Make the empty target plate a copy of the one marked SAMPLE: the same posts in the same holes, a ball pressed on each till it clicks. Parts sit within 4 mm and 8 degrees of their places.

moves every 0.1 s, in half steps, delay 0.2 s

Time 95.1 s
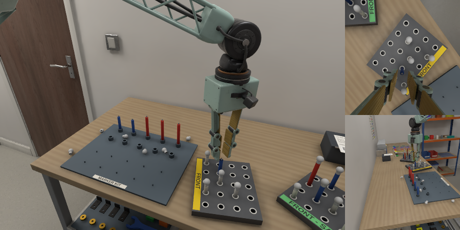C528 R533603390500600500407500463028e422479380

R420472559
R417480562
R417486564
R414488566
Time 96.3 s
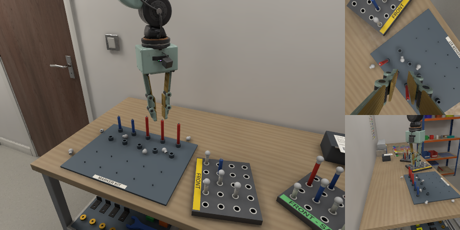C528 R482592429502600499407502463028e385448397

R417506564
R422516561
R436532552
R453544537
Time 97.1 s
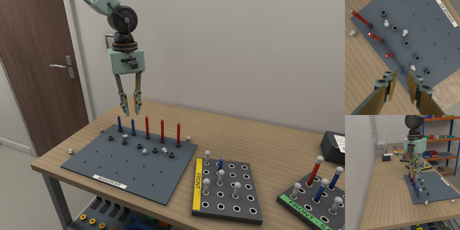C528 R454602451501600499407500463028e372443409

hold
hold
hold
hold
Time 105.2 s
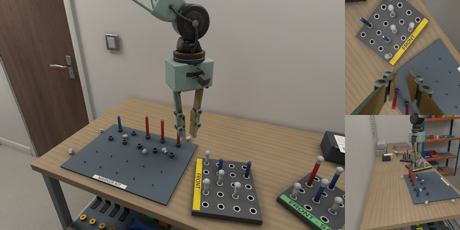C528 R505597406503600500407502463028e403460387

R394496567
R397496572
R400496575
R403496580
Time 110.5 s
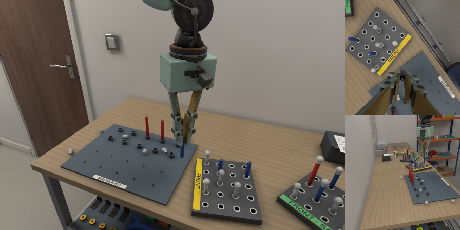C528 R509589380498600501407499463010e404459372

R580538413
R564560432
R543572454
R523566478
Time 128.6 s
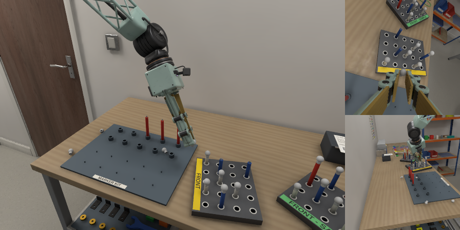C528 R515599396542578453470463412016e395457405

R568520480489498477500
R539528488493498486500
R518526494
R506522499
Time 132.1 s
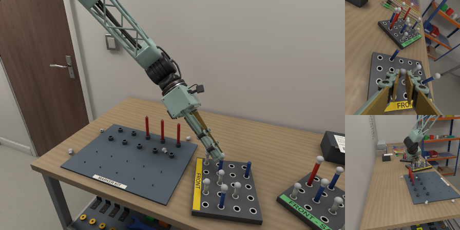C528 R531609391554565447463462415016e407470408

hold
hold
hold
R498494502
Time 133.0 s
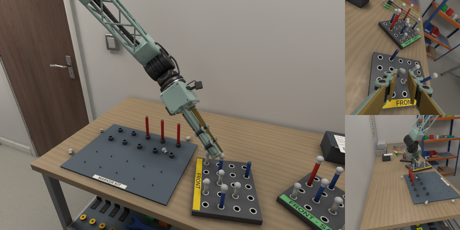C528 R527605393554566448467460415028e401464409

R388500535478472538500
R386508535478472538500
R389512533480474539500
R395514533479474541500
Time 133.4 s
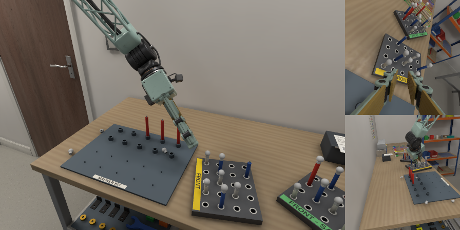C528 R508603400550570448491445417028e392457411

R400514530476474544500
R400512528476474544500
R404514531476472544500
R402512528476472544500
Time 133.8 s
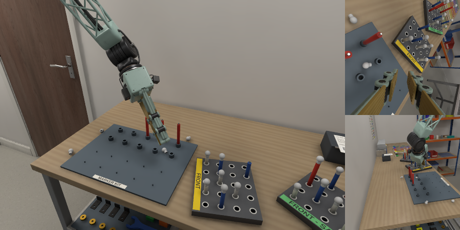C528 R482605408541573446530433432028e381451418

R402514530476472544500
R402514530476472544500
R402512530476472544500
R402512528474472544500
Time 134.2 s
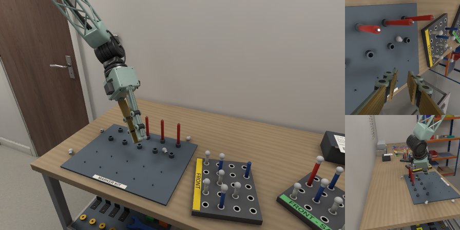C528 R460608414533574441564437456028e374450426

R402512530477472542500
R402514530477472542500
R400512528477472542500
R397514531477474542500
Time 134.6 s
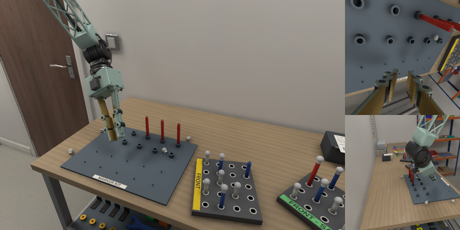C528 R438610421526571435587454485028e368451436

R393516532477476540500
R387520533478476538500
R389522530480478537500
R402526520484484529500
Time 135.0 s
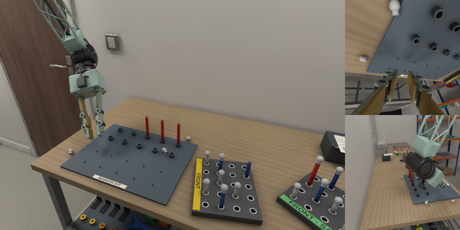C528 R418613427523566429597476509028e362453445

R422530510490490520500
R449532497495498513500
R475528491
R494522491
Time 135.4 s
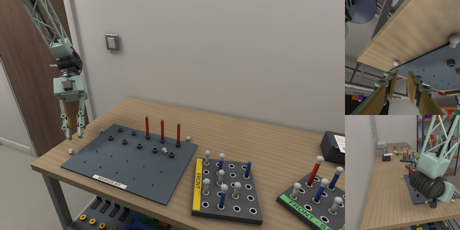C528 R396619432523561424596498527028e353458460

R497512493
R501504496
hold
hold
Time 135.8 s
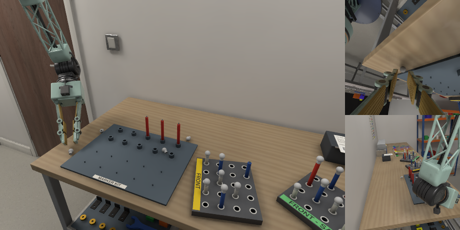C528 R394623430521561424597499526028e355460461

hold
R502508492
R504514482
R507516479
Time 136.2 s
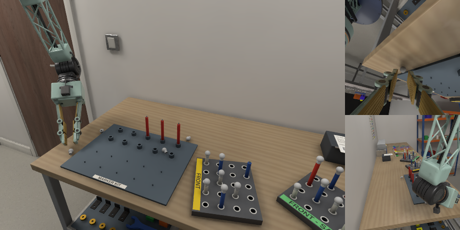C528 R394623430520562424597500525028e355460461

R506514481
R503512484
R503510488
R501506494
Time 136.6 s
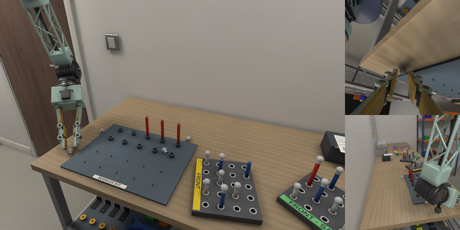C528 R395626426520562424597500525028e358462461

R500502498500498500472
R500500498
hold
hold
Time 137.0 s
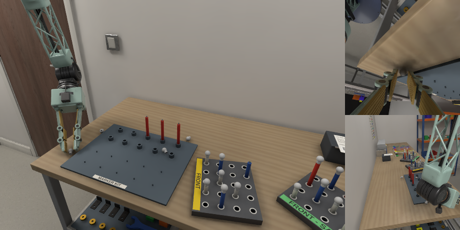C528 R396627424520561424597500526024e359462461

hold
hold
R500496500
R504474499502502500500
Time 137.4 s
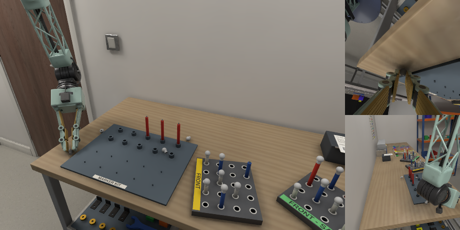C528 R396628424520562424597500526016e359462461

R513450497
R544444487508502502500
R576454477512504501500
R598470470518506502500
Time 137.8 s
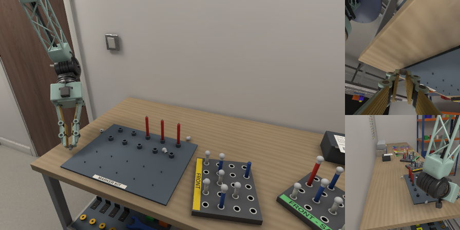C528 R400619423519564426597500525016e357455451

R606482472525504499500
R611486470527504498500
R608486472529504496500
R610486472529502496500
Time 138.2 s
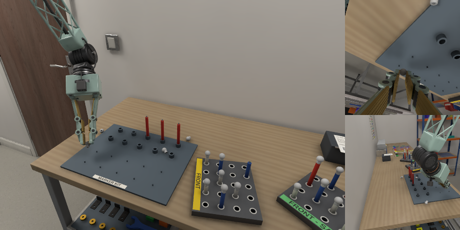C528 R420614417513575435598499519016e364449436

R611484468529504496500
R615484469531504496500
R619484468533504497500
R621484469534506495500
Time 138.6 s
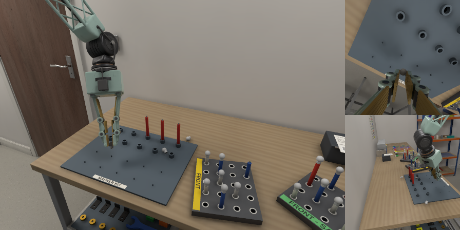C528 R447610410509589455599497512016e374444412

R624484467534506495500
R624484467533506497500
R626484466535508497500
R628486466535508497500
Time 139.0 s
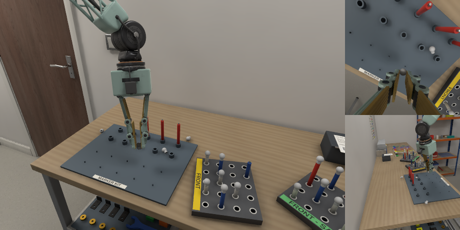C528 R474606403506597477600495506016e384446396

R628486466536508495500
R628486466536508495500
R628486466536508495500
R628486468536508495500
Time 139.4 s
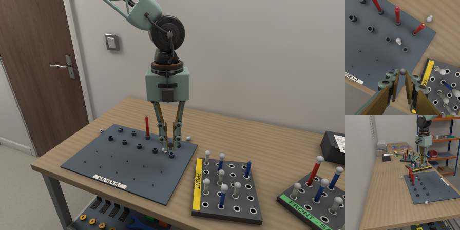C528 R498603396504600499600496499016e395453385

R628488468538508496500
R626488467538510496500
R623488469535510497500
R616488472533508497500
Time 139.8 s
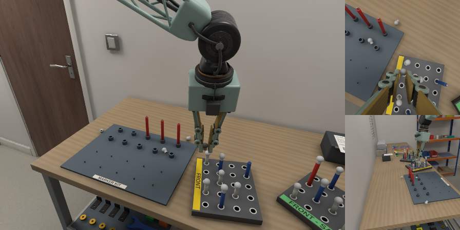C528 R525599388503597523600499492016e412468370

R608500474526506495500
R595512477520504494500
R566528488511504494500
R536540493
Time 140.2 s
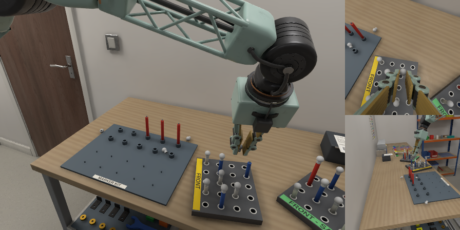C528 R550597381504591541599502487016e430491358

R514534501
R503522503
R499512504
R500506502500500500500
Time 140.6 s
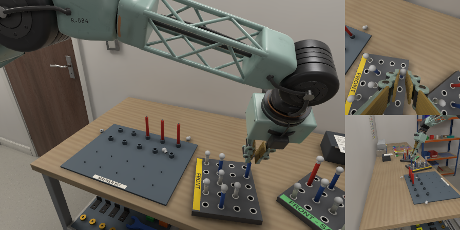C528 R557604380506589544599500486016e437503354

hold
hold
hold
R500504500
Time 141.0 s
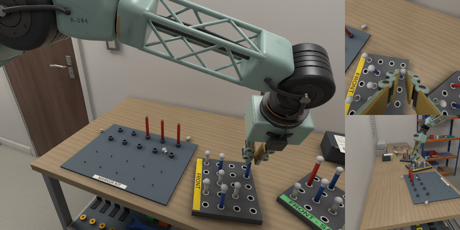C528 R557604380506589544599500486016e437503354

R500508500
R500510500
R500510500
R500510500
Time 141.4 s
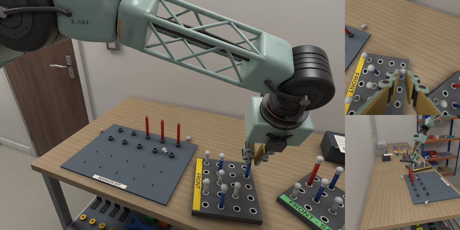C528 R557606380506589545599500486016e437504354

R500510500
R500510500
R500514500
R500514500
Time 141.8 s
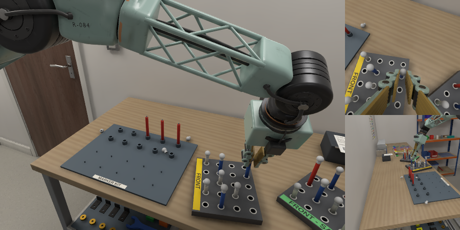C528 R557607380506589545599500486016e437504354

hold
hold
R500502500500500500500
hold
hold
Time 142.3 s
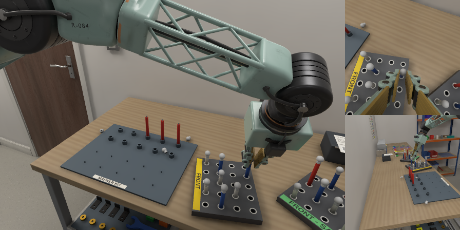C528 R557607380507589545599500486016e437505353

hold
hold
R500500500
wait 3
R500500500500500500511
hold
hold
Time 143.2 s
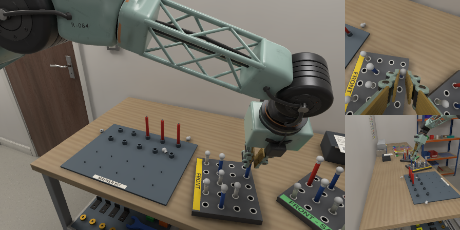C528 R557607380507589545599500486016e437504353

hold
R500494500
R498478498498500502500
R489460502494498501500
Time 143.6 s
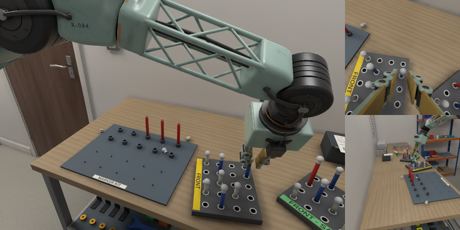C528 R557607380507589545599500486028e437504353

R472452518490492500500
R453454539486486499500
R437466556482480498500
R426478568480478500500
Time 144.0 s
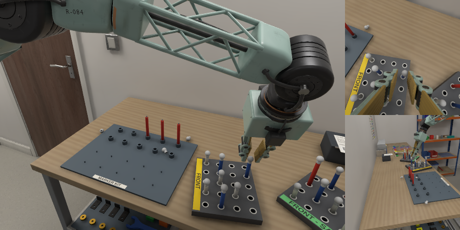C528 R554600381506590542599499488028e434499355

R423484574480478500500
R423484574478478499500
R421484575477478501500
R423484575477478501500
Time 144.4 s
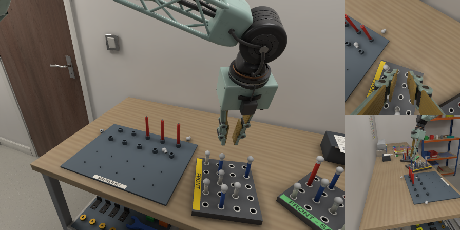C528 R537594397502596529600496506028e420477372

R425486574479478502500
R423484575479478502500
R423486574479478502500
R425492572481480502500
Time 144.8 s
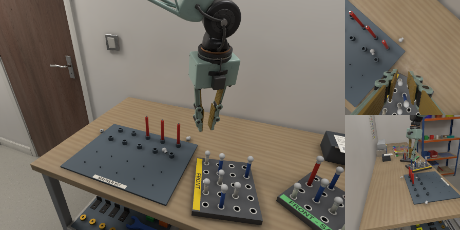C528 R522591411501599516598496520028e411468383

R436504562484484501500
R453520549489488502500
R471530529495494503500
R490532510
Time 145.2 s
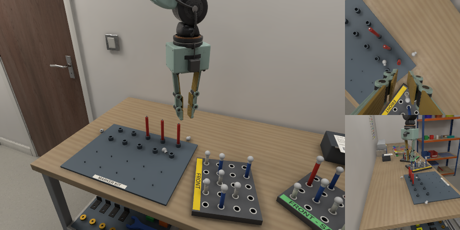C528 R506590426501600503594498535028e400459396

R496524501
R500512500
hold
R500502500
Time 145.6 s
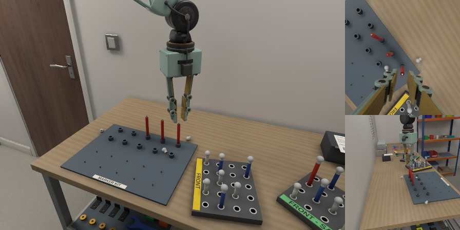C528 R502596430500600500593500537028e400461400

hold
hold
R500512500
R500526500
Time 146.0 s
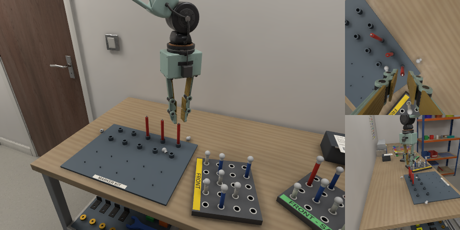C528 R502597430500600500593500537028e401461400

R502534500
R500530498
R498526498
R500520500
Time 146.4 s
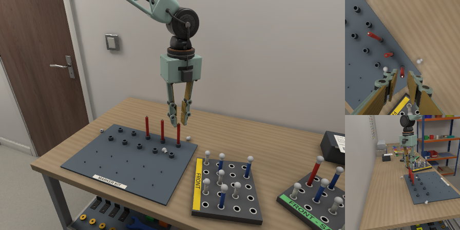C528 R502601430500600500593500537028e402462400

R500510500
R500504500
hold
R500500500500500500472
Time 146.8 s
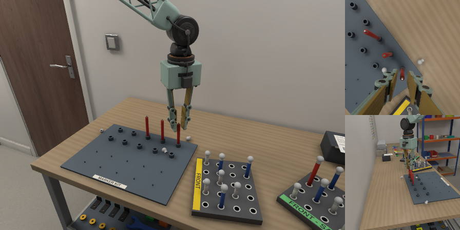C528 R502606430500600500593500537028e404464401

R500500500
hold
hold
hold
hold
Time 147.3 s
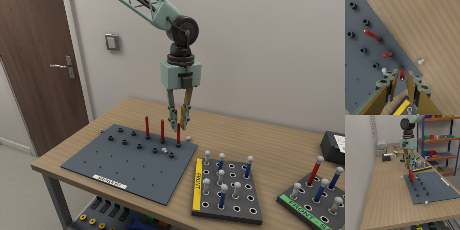C528 R502606430500600500593500537017e404464401

R500496500
R500476500
R500456498
R510446492
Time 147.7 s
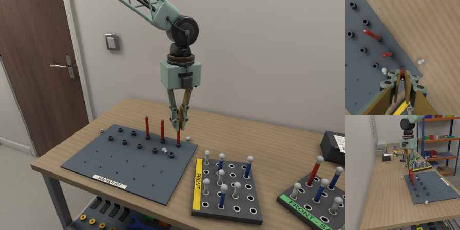C528 R502605430500600500593500537010e403463400

R524452483
R548464467
R569476453
R582488444
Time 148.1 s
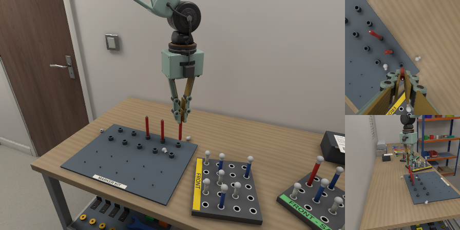C528 R506594427500600500593500537010e403462397

R585496438
R587500437
R589506439
R587510439
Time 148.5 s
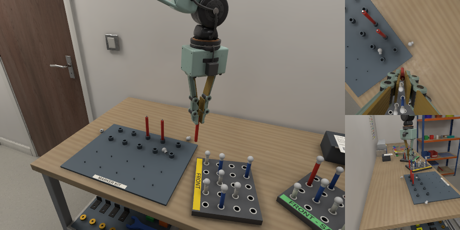C528 R523591415498600501593501537010e416474391

R584516442
R572524448
R558532459
R536534475
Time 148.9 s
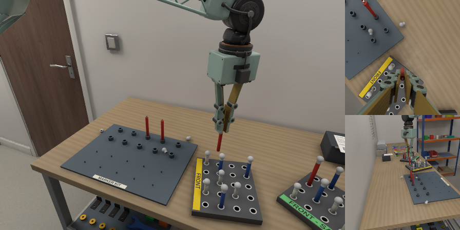C528 R541593402498600501593502537010e429491385

R519532490
R507524497
R502514500
R500506500
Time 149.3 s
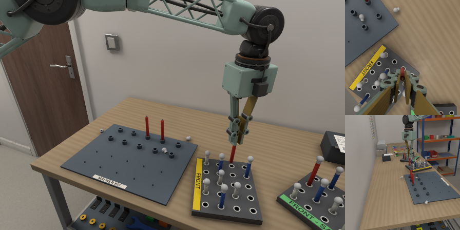C528 R548600397499600501593501537010e433497384

R500502500
hold
hold
R500502500
